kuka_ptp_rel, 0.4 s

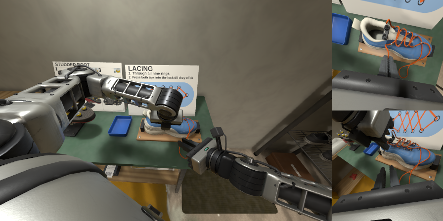R joints 62 34 -100 124 11 -32 60, 334 87 144, 31 83 -46, 91 -40 -10, 12. L joints 73 46 -88 129 54 -101 106, 381 191 141, 30 24 -92, 44 -89 -9, 3. Torso joints 455. Base. Head 28 45. Camera 112 38 531, 63 34 -70, 48 -88 0

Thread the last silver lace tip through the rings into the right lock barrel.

R: PTP_REL {A1 4.05, A2 -0.26, A3 -1.03, A4 -7.54, A5 2.62, A6 15.09, A7 -3.25}
L: PTP_REL {A1 -1.00, A2 2.86, A3 -12.13, A4 8.09, A5 -33.54, A6 -2.11, A7 2.85}
L: GRIP(0.0)
